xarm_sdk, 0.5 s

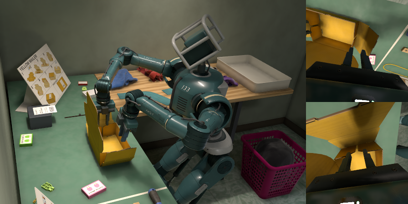R 486 -75 85, 1 0 -100, -99 -12 -1, 36. L 437 183 178, 17 -15 -97, -12 98 -17, 24. Base. Camera 691 1325 991, -28 -83 -48, -96 27 9
right.set_servo_cartesian([485.8, -74.6, 85.4, -179.3, 0.2, -83.3])
right.set_gripper_position(275)
left.set_servo_cartesian([437.0, 183.3, 177.7, -169.9, 8.2, -171.5])
left.set_gripper_position(183)
base.move(0.0, 0.0, 0.0)

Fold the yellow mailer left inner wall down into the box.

right.set_servo_cartesian([484.5, -74.6, 78.3, -179.5, 0.1, -83.3])
right.set_gripper_position(277)
left.set_servo_cartesian([429.5, 275.5, 155.4, -157.9, 2.8, -172.0])
left.set_gripper_position(465)
base.move(-0.1, 0.0, 0.0)
